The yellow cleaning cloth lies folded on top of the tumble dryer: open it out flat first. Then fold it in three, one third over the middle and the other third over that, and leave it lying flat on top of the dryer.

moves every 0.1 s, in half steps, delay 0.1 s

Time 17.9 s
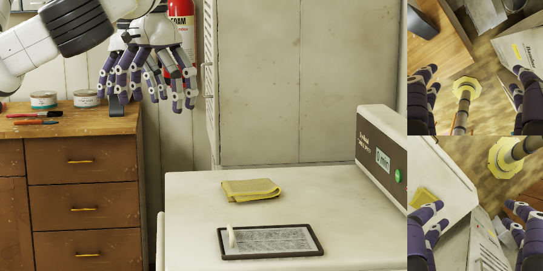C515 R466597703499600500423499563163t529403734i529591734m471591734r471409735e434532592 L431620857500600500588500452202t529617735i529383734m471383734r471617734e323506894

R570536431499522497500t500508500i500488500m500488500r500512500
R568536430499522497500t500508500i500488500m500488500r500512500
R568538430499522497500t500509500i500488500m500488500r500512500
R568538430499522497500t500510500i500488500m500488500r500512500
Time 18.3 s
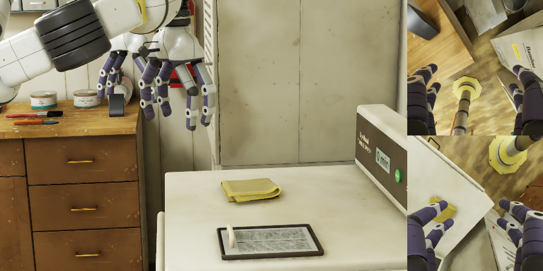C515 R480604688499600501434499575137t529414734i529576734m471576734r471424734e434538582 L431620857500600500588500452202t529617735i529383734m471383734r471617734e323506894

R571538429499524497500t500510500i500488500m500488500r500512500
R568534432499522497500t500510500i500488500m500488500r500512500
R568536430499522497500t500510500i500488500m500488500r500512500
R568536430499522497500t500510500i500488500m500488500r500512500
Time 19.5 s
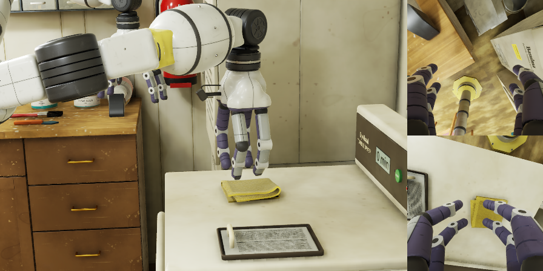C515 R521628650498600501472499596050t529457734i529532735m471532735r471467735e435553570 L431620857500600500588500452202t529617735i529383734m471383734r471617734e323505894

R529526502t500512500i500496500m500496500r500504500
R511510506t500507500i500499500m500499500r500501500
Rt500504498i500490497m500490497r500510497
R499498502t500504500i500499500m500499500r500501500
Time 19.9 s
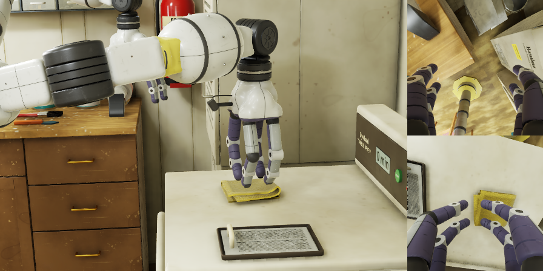C515 R526633650499600500473500596032t529469734i529527734m471527734r471472735e437556574 L431620857500600500588500452202t529617735i529383734m471383734r471617734e323505894

Rt500506499i500493498m500493498r500508498
R499512502508502501500t500511497i500487495m500487495r500514495
R497526501518504504500t500501500i500499500m500499500r500501500
R498538499525506507500t500497502i500508503m500508503r500492503
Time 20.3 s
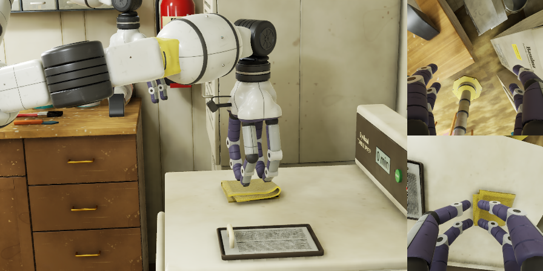C515 R526634650500600503474497596012t529478732i529516731m471516731r471485731e437556572 L431621857500600500588500452202t529617735i529383734m471383734r471617734e323506894

R498540499527506507500m500511504r500488504
R498528499520506505500i500506502
R498512499510504501500
R499500502
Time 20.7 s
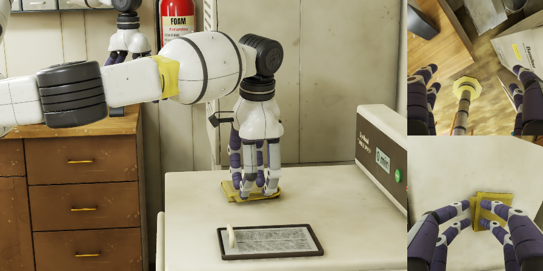C515 R526640650496598518478482596027t529474735i529526735m471526734r471474734e435564565 L431620857500600500588500452202t529617735i529383734m471383734r471617734e323506894

hold
hold
hold
R500502500
R500506500
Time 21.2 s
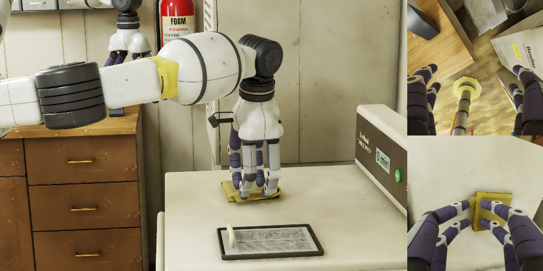C515 R526640651496598518478481596027t529473735i529526735m471526734r471473735e435564564 L431620857500600500588500452202t529617735i529383734m471383734r471617734e323506894

R500510500
R500512500
R500512500
R500510500
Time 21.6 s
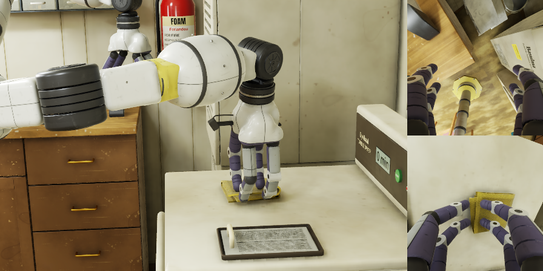C515 R525642651496598518478482596027t529473735i529526735m471526734r471473735e435565564 L431620857500600500588500452202t529617735i529383734m471383734r471617734e323506894

R500510500
R500510500
R500512500
R500512500i500501500m500501500
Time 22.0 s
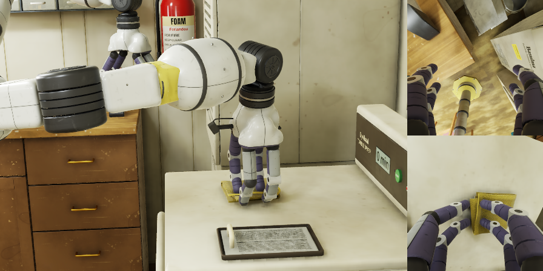C515 R525644651496598518478481596027t529473735i529526735m471526734r471473735e435566564 L431620857500600500588500452202t529617735i529383734m471383734r471617734e323506894

R500498500
hold
Rm500501501
R500504500m500501501
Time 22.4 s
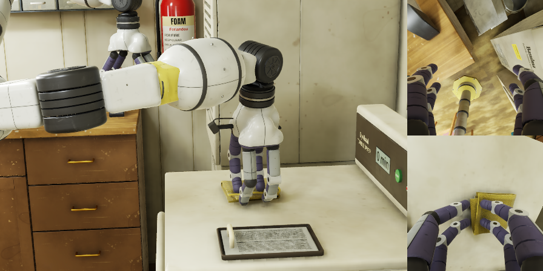C515 R525644651496598518478481596027t529473735i529526734m471526734r471473735e435566564 L431620857500600500588500452202t529617735i529383734m471383734r471617734e323506894

hold
hold
R499500502498498499500t500501500
R499498504496498501500t500504499i500496499m500495499r500504499
R497498509490500499500t500506498i500492497m500491497r500509497
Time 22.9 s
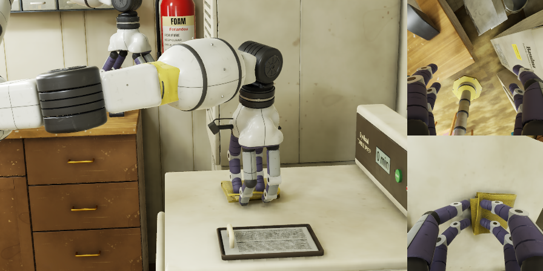C515 R525644651496598518477482596027t529474735i529526734m471526735r471473735e435566564 L431620857500600500588500452202t529617735i529383734m471383734r471617734e323506894

R495496513482500496500t500507498i500490497m500490497r500510497
R497496516477500494500r500508498
R497496514473500493500t500503499i500495499m500495499
R497498516474500495500t500503499m500496499r500503499
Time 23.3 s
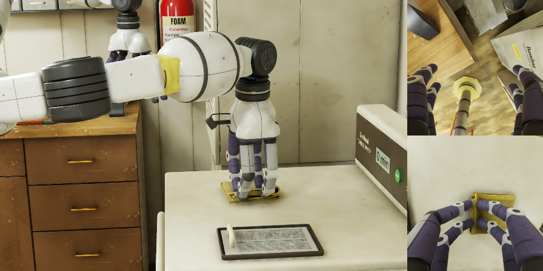C515 R525643653499600506478494597010t529481733i529517731m471517732r471483732e437563569 L431620857500600500588500452202t529617735i529383734m471383734r471617734e323505894

R497498514476500496500i500497500r500503500
R497498509482500496500
R498500506t500502500m500498500
R500500500496500499500i500498500m500497500
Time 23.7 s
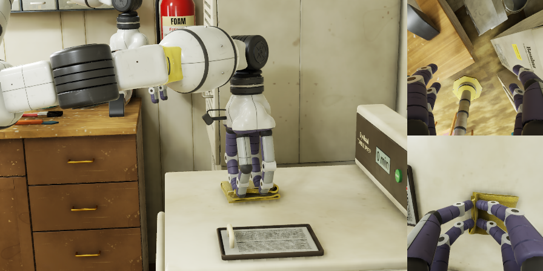C515 R524643654502600491478509597007t529483732i529515732m471515731r471485732e439558578 L431621857500600500588500452202t529617735i529383734m471383734r471617734e323505894

R500498500t500503500r500503499
R499488502i500497499m500496499
R499478504t500503499i500496499r500504499
R499474504t500503499m500496499
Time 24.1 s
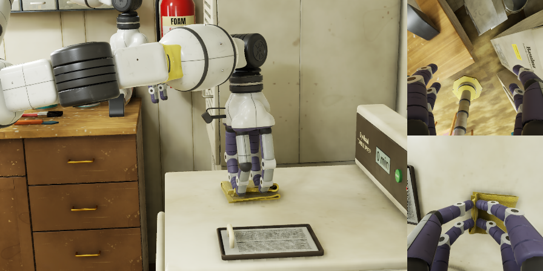C515 R524641655503599490478510597006t529484733i529515732m471514732r471485732e439557579 L431620857500600500588500452202t529617735i529383734m471383734r471617734e323506894

R499476504
R499486502r500505499
R500494500t500503499i500496499
hold
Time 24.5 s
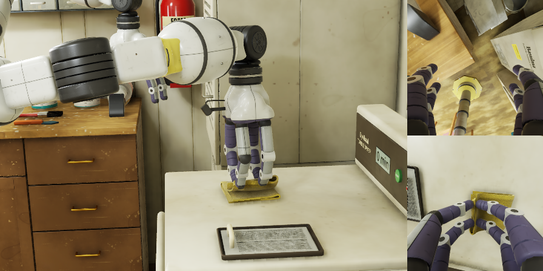C515 R524637655503600490478510597005t529484733i529515732m471514733r471485733e439555579 L431620857500600500588500452202t529617735i529383734m471383734r471617734e323506894

Rt500504499m500495498
R496500501i500495499
R475500493r500505498
R448500486500502500500t500504499
R421500477500504500500m500494498
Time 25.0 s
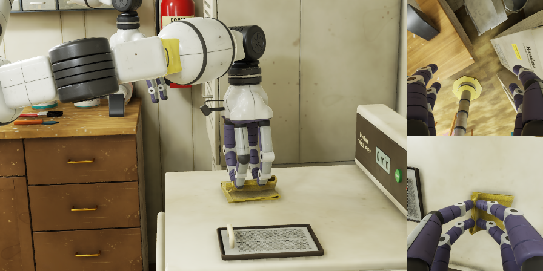C515 R522638655502599490477510597004t529484733i529514733m471514733r471486733e438555578 L431620857500600500588500452202t529617735i529383734m471383734r471617734e323506894

R405500474501504503500i500495498
R398502471501506504500t500505498i500494498r500506498e464492426
R396504471e464490433
R393502472500506506500
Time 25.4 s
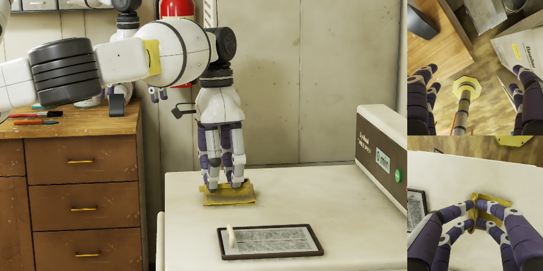C515 R504638650504599490481511598004t529485734i529514733m471514733r471486733e432553563 L431620857500600499588500452202t529617735i529383734m471383734r471617734e323506895

R394498476500506506500
R408482498497506508500
R424464525496504507500
R452448560494504506500
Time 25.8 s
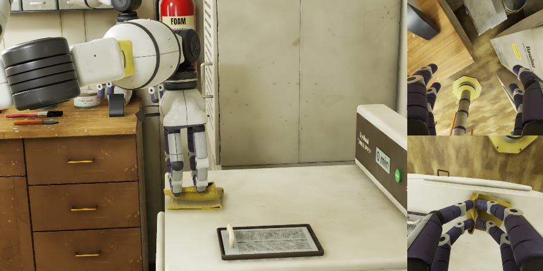C515 R483637646504599489484511598004t529485734i529514733m471514733r471486733e424551551 L431620857500600500588500452202t529617735i529383734m471383734r471617734e323506895

R478446581492506506500e535456588
R495452600490516503500m500494498e541450614
R496464611489524501500
R493486612492524497500
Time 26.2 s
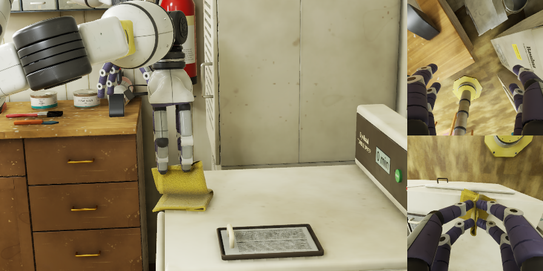C515 R477626660502599485490516598004t529485734i529514733m471514733r471486733e429543565 L431620857500600500588500452202t529617735i529383734m471383734r471617734e323505894

R495506608495518496500
R495530602499510497500
R495548595503504499500
R495566583509500499500
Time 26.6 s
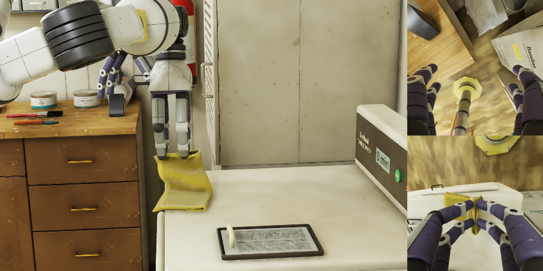C515 R476626682500598479504521598004t529485734i529514733m471514733r471486733e437539588 L431620857500600500588501452202t529617735i529383734m471383734r471617734e323505894

R498574563515498499500
R499568540517498500500
R498556525517500500500
R500530513513500498500t500497499i500502499m500502499r500498499
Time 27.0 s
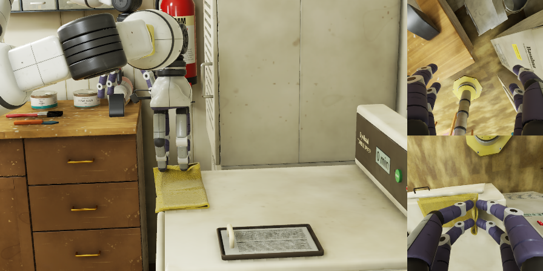C515 R475640696500599484504516599004t529485733i529514733m471514733r471486733e441547597 L431620857500600500588500452202t529617735i529383734m471383734r471617734e323506894

R500512506t500485501i500515501m500515501r500485501
R501498504t500477502i500524502m500524502r500476502
R499498504t500480501i500522502m500522502r500478502
R501498504
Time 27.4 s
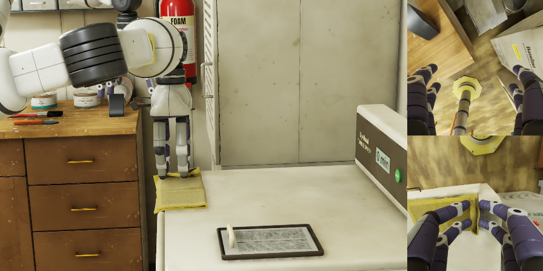C515 R474644699500599490504510599030t529471734i529527734m471526734r471473734e441550595 L431620857500600500588500452202t529617735i529383734m471383734r471617734e323506894

R501498504
Rm500502500
hold
hold
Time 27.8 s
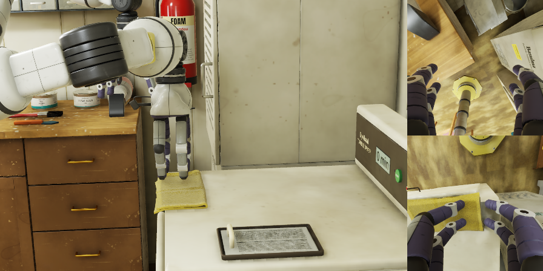C515 R475644700500599490504510599054t529460734i529540735m471540735r471461735e442550595 L431620857500600500588500452202t529617735i529383734m471383734r471617734e323506894

hold
R499476510
R498454518502498501500
R500442513506486500500
R501454492510474501500
R499466466514468503500
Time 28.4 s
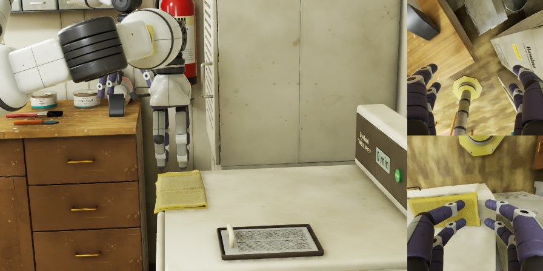C515 R474636702501600492500508600054t529460734i529540735m471540735r471461735e441547596 L430620857500600500588500452202t529617735i529383734m471383734r471617734e323506894

R495472452513466505500e482506422
R493484459509462503500
R495494473504460501500
R494506479499460502500
